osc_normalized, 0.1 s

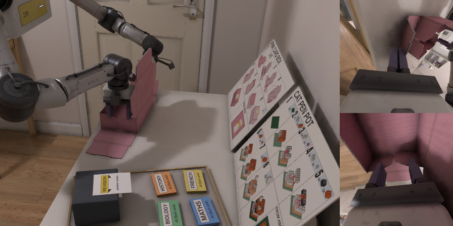R 455 -218 877, 1 0 -100, 100 -6 1, 56. L 484 110 846, -8 -70 -72, -8 -71 70, 2. Base. Camera 728 -1199 1473, -9 86 -51, 99 12 3

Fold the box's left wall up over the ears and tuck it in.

[0.000, 0.000, 0.000, 0.000, 0.000, 0.000, -0.19, -0.014, -0.075, 0.067, -0.015, 0.003, 0.001, 0.39, 0.000, 0.000, 0.000]
